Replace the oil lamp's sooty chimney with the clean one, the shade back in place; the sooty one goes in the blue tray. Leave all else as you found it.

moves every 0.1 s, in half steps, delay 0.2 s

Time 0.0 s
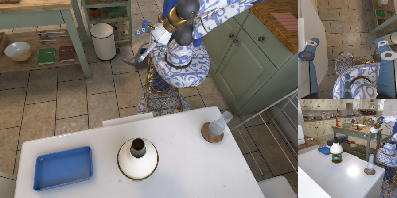C556 R506638408446584508530510595142t500418647i571541647m429541647e614582436

hold
R499500497t500506500i495497500m505497500
R500498493t500512500i490494500m510494500
Rt500511500i490494500m510494500
Rt500509499i491495499m509495499
Rt500506500i491495500m509495500
Rt500505500i490495500m510495500
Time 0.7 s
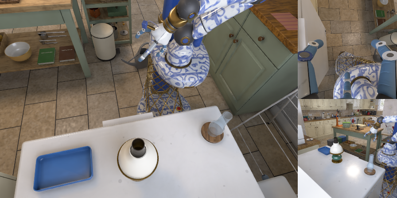C556 R506637407446584508530510595126t500429647i561535647m439535647e614582435

Rt500506500i490494500m510494500
Rt500507500i490494500m510494500
Rt500508500i490494500m510494500
R500492500t500508500i496498500m504498500e500494500
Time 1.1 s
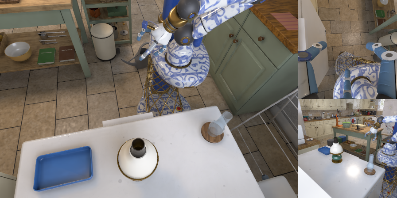C556 R506637407446584508530510595103t500437647i550529647m450529647e614582435

R500480500t500508500i496498500m504498500e500480500
R500464500t500508500e500464500
R498452499t500499500i496498500m504498500e500456500
R498446499t500509499i484491497m516491497e500456500
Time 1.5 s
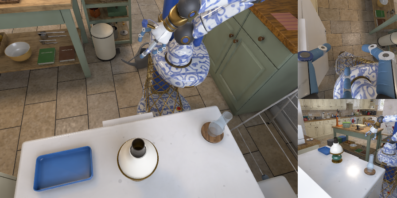C556 R506635407446584508530510595084t500447647i542524647m458524647e614580435

R500454500t500504500i500499500m500499500e500458500
R500458500t500509499i494496499m506497499e500458500
R500458500t500499500i507504501m493504501e500458500
R500458500e500458500
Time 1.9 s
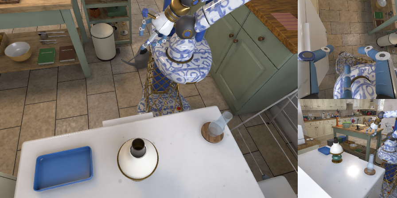C556 R506625407446584508530510595064t500455646i533519646m467519646e614571435

R500460500e500458500
R500470500e500458500
R500484500e500472500
hold
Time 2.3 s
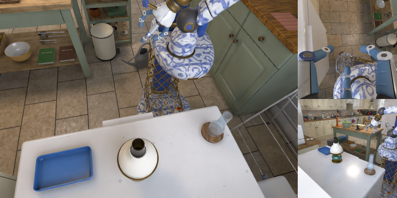C556 R506616407446584508530510595074t500454646i539522647m462522647e613562435

hold
hold
hold
hold
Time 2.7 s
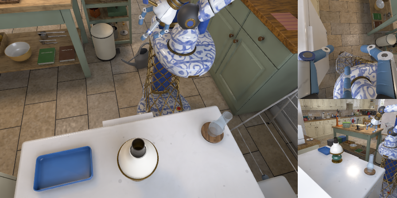C556 R506614407446584508530510595075t500454646i539523647m461523647e614558435

B500495500
B501485500
B503473500
B504462500
B504454500
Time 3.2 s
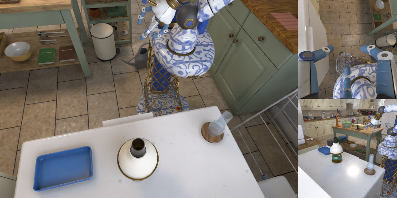C556 R504614406446584508529510595075t500454646i539523647m461523647e611558435

B504448499
B505444499
B506443500
B505445500
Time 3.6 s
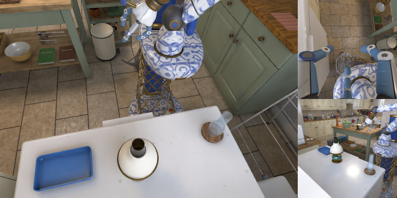C556 R485614402446584508530510595075t500454646i539523647m461523647e593558430

B504451500
B504458500
B503468500
B502480499
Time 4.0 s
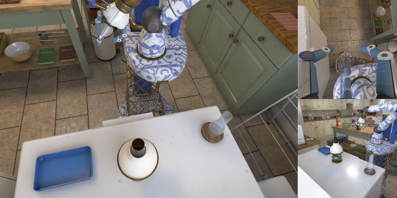C556 R459614396446584508530510595075t500454646i539523647m461523647e565558424

B501492500
hold
hold
hold
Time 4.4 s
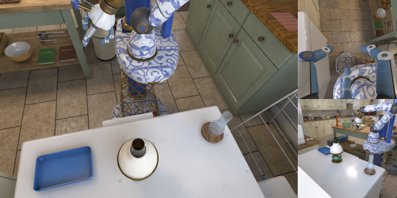C556 R452614394446584508530510595075t500454646i539523647m461523647e560558422

hold
hold
hold
R500496496500496500500
R501490482501488498500
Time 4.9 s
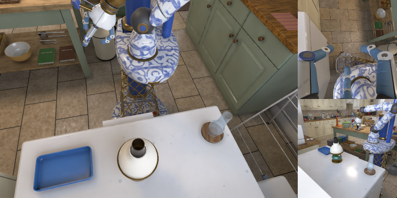C556 R453614394446584508530510595075t500454646i539523647m461523647e560558422

R502480466501474494500
R503468451502462492500
R505458436503450490500
R509450422506438490500e432448555
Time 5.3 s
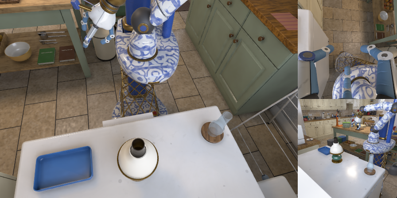C556 R453612390447585503520509597075t500454646i539523647m461523647e558556425

R510444413506426490500e414444558
R512442405506418490500e399446549
R515442397507412492500e386448532
R514448390508408495500e375454512
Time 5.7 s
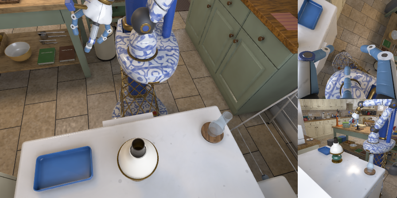C556 R456600371459589483469504595075t500454646i539523647m461523647e539543438

R515456384509404496500e369462485
R519470378512404500500e373472460
R527486372511404504500e384484436
R538502369510404506500
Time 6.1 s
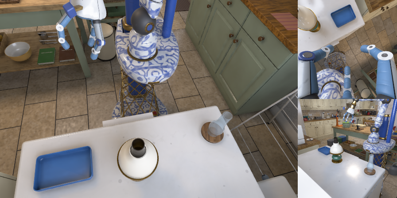C556 R460590350477592469421501561075t500454646i539523647m461523647e518536438

R549516371511406509500
R558530374512410512500e448520388
R569540383511416513500e475528385
R582546393511422513500e498534390
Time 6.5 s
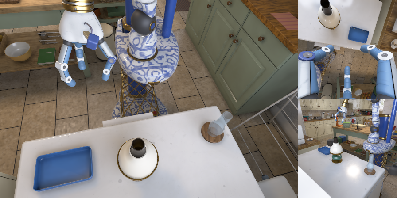C556 R468590323495595469400494496075t500454646i539523647m461523647e497534419

R582548409508428514500e510536401
R580548424508436514500e521538417
R575544440506446513500e528534433
R565536457505458512500e528528449
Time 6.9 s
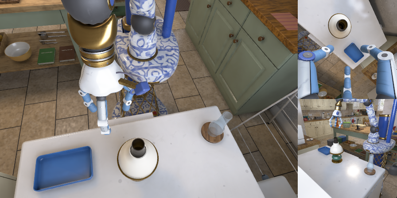C556 R485599300502597478421488440075t500454646i539523647m461523647e494542395

R548526470502470508500e523522465
R529516482501480505500e515514479
R514508492
hold
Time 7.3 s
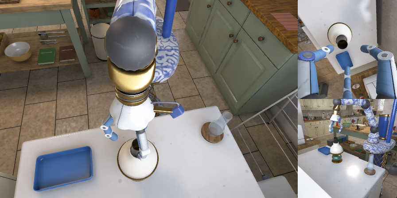C556 R498607291500598482446485417075t500454646i539523647m461523647e500548383

hold
hold
R501514514
R504534525
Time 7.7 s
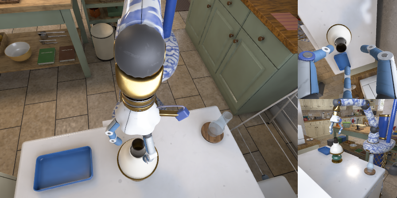C556 R500609290500598483449485415075t500454646i539523647m461523647e501549382

R502558520
R501580505t500503500i498499500m502498500
R500588500501498498500t500505500i496497500m504497500
R500580500i496497500
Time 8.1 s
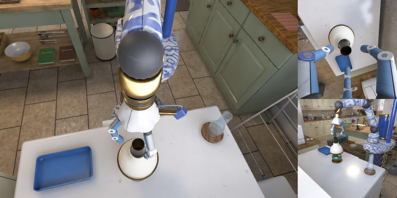C556 R501616293500598482449485415075t500454646i539523647m461523647e501547385

R499562502t500505500i496497500m505498500
R500544500t500505500i495498500m505498500
R500522500t500505500i495498500m505498500
Rt500505500i495498500m505497500
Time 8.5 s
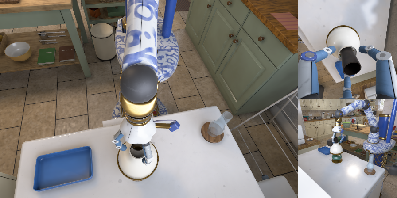C556 R501633293500599483450486415065t500459646i535520647m465520647e501549382

Rt500505500i495497500m505497500
Rt500505500i500499500m505497500
Rt500502500i501500500m500499500
Rt500503499i494496498m506496498
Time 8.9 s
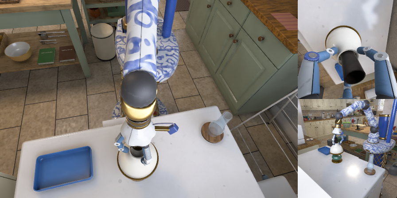C556 R501635293500599483450485415053t500465646i530518647m470517647e501549382

Rt500508498i487493496m511493496
Rt500511496i484491494m515491494
Ri486492495
hold
R500496500
R500474500
R500448500
R499420502
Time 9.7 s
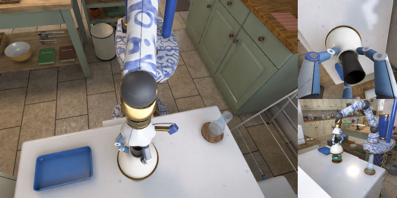C556 R501635293500599483450486415050t500467646i529517646m472516646e501549382

R501400503
R502388504
R508386507
R520394517500496500500
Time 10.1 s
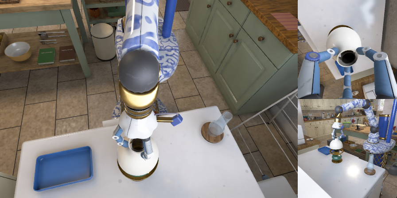C556 R501617293501598483450485415050t500467646i529517646m472516646e501547386

R538406530500492500500
R562434548500486500500
R579468563500482500500
R585502569500480500500
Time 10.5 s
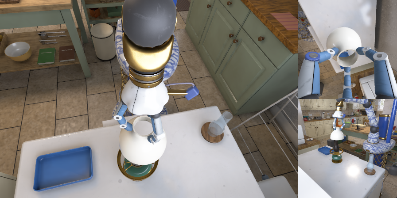C556 R507595298501598482453485413050t500467646i529517646m472516646e503543392

R584526566500478500500
R576550559503478499500
R566570553503482499500
R552586542501486498500
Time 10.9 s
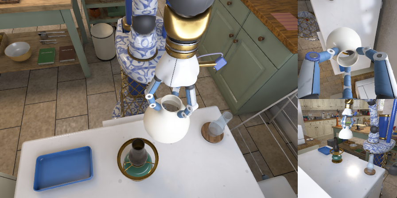C556 R525597312503598482468484407050t500467646i529517646m472516646e506538404

R541596533500488500500
R531602526500490500500
R524606519501492498500t500511497i487492496m513491495
R515608514501494498500
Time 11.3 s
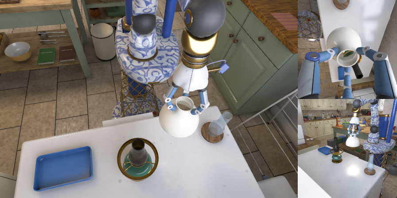C556 R534614320505598483476485404050t500467646i529517646m472516646e507537407

R511610509
R508604507500498500500
R504596505
R501576503
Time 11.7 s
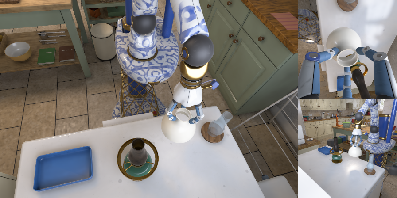C556 R538638324506599484481485403050t500467646i529516646m472516646e509539402

R499554502
R499526502
hold
R500498500
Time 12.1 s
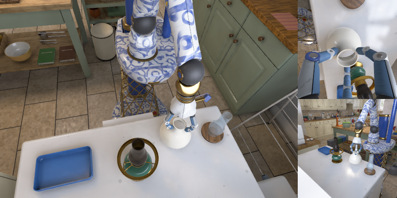C556 R539655324506599484481485403050t500467646i529516646m472515646e512543394

hold
R500500500
R501514498
R499530497503500499500
R499532497
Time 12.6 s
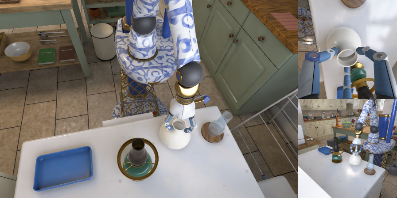C556 R539657324506599484481485403050t500467646i529516646m472515646e512544392

R500524500i488491496
R499512502
R500502500
hold
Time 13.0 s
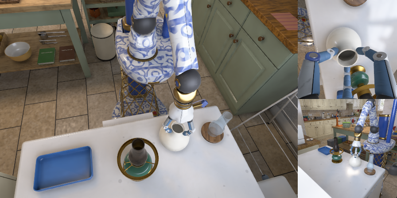C556 R539663324506599485481487403050t500467646i529516646m472515646e513546389

hold
Rt500506498i494496498m507496498
R500500500t500499500i499500500m500499500
Ri501500500m499500500
Rt500499500i501501500m499501500
Rt500498500i502501500m498501500
Rt500497500i502501500m498501500
R500498500t500496500i503502500m496502500
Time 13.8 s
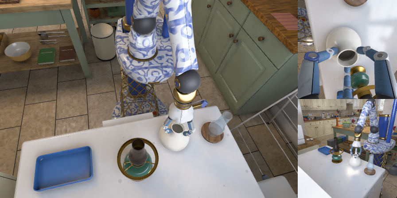C556 R539663324506599485481487403055t500464646i531517647m470517646e513546389

R500484500t500496500i504503500m495503500
R500464500
R498442499
R495422497498502499500
R488408493497504498500
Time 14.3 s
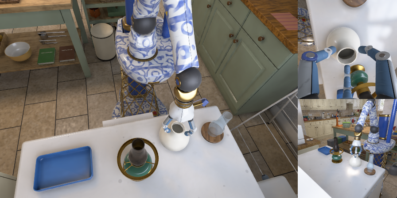C556 R539660324506599485481486403064t500460646i535520647m465519647e512544391

R481402489492504498500
R472404481488508497500
R465408472484512495500
R453420465481514496500
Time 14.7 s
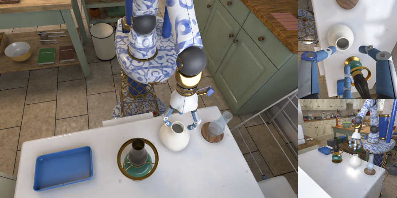C556 R537641322507598482479483404065t500459646i536520647m464520647e509539401

R443432459477516496500
R437446453473518495500
R435456452470518496500
R434466451469518498500
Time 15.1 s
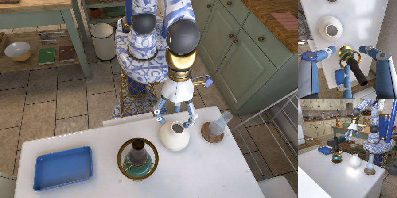C556 R527623315508594467469471409066t500459646i536520647m464520647e505536410

R435470452469516498500
R435472452469516498500
R440472455470514499500
R450476463477512500500
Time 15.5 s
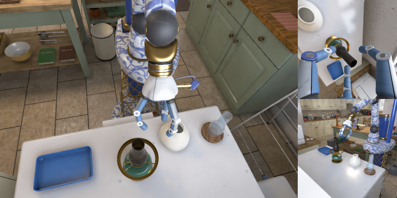C556 R513615303506584446457454423066t500459646i536520647m464520647e503535414

R463482471483510501500
R478490482487506502500
hold
hold
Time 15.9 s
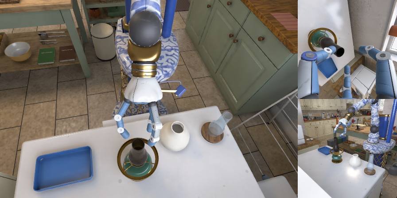C556 R502609294500573432450441437066t500459646i536520647m464520646e502535413

hold
R500504500
R500522500
R500546500t500502500i497499500m503499500
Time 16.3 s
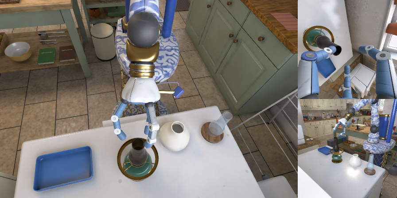C556 R502609294500572430450440438066t500459646i536520647m464520647e502535413

R500568500t500505500i496498500m504498500
R500576500i496498500m504498500
R499566502t500505500i496497500m504498500
R499546502t500505500i496497500m504498500
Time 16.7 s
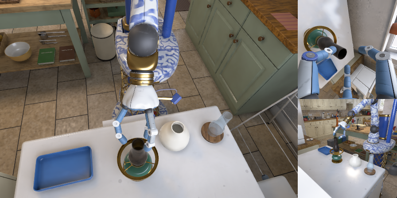C556 R502618293500572431450440438061t500461646i534520647m466519647e502536410

R500524500t500505500i496497500m504498500
Rt500504500i496498500m504498500
Rt500504500i495498500m504498500
Rt500504500i496498500m504498500
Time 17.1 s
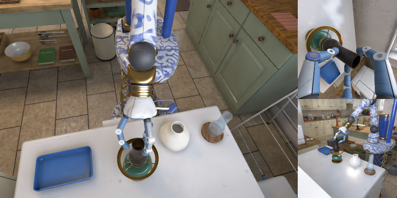C556 R501628293500572430450440438050t500468646i529516647m471517647e502538405

Rt500504500i496498500m504498500
Rt500504500i496497500m504498500
Rt500501499i497498499m502498499
Rt500504498i493496497m506496497
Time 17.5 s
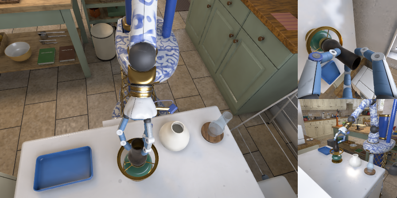C556 R502629293500572430450440438041t500472647i525514647m475515647e502538405

Rt500506497i491495496m508495496
Rt500506498i492496497m508496497
R500496500
R500478500
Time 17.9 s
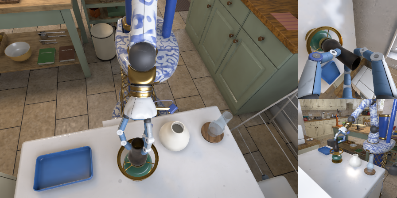C556 R502629293500572431450440438038t500473646i523513646m476514646e502538405

R500460500
R499452502
R499458502
R500474500i495499498m508496497
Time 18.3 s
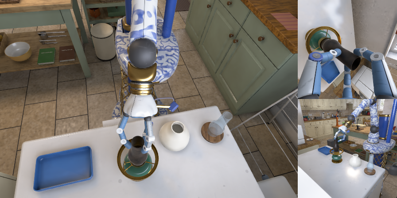C556 R502624294500572431450440438037t500474646i523513646m476514646e502537407

hold
hold
Ri494500498
R498496499
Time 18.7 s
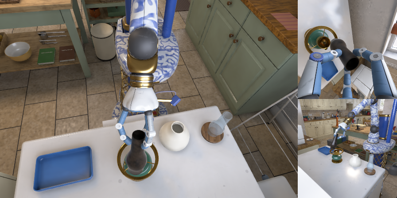C556 R502618294500572431450440438034t500476645i521511645m477513646e502536410

R494480499501502498500
R482464499503504499500
R451472497507510500500
R420494494511516497500
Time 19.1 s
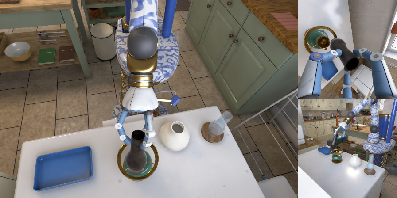C556 R501617293500572431449440438034t500476645i521512645m476513646e502536410

R406520491514518496500
R403536491513520498500
R405544492513520498500
R404546494512518495500
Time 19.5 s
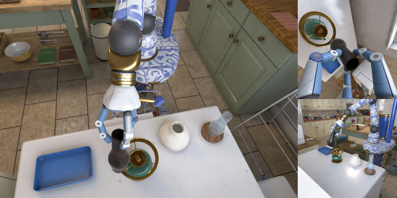C556 R486615292494577437442446439034t500476645i521512645m476513646e499537407

R402548493512518495500
R405548492512518495500m509497497
R405546492512518495500t500502500i495500499
R405546492512518495500
